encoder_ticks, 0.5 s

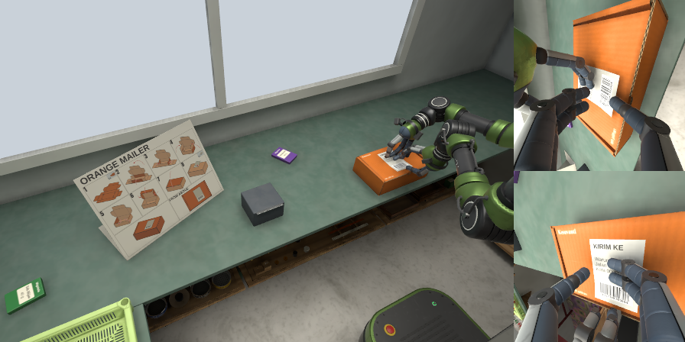R joints -6 17 66 68 -82 85, 557 -4 898, 0 47 -88, 1 -88 -47, 25, tips 0 -22 145, 12 20 147, -12 21 147. L joints -38 0 97 -3 -93 39, 489 -17 912, 71 1 -70, -70 0 -71, 28, tips 0 23 146, 12 -22 147, -12 -22 147. Torso joints 747. Base. Camera -58 877 1685, 66 -31 -68, -43 -90 0
1979,2242,2797,2826,1117,3017,25,0,-22,145,12,20,147,-12,21,147,1611,2053,3146,2009,991,2487,28,0,23,146,12,-22,147,-12,-22,147,747,0,0,2048

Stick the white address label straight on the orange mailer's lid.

1979,2249,2755,2836,1125,2994,49,0,-23,145,12,48,151,-12,38,151,1609,2049,3154,2010,986,2489,29,0,23,146,12,-22,147,-12,-22,147,746,0,0,2048
